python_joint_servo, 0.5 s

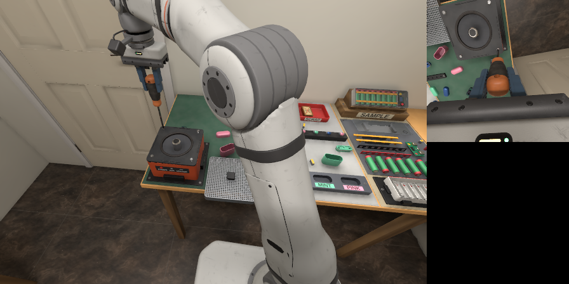R joints -45 26 65 0 89 48, 472 407 269, 0 0 -100, 7 100 0, 31. Torso joints 352. Base. Head 8 48. Camera 1 161 579, 66 9 -74, 14 -99 0
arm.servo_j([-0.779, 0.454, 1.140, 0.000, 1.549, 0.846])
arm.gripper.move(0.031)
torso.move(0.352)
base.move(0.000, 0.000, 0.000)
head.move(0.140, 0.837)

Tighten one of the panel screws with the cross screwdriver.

arm.servo_j([-0.779, 0.445, 1.164, -0.003, 1.528, 1.812])
arm.gripper.move(0.022)
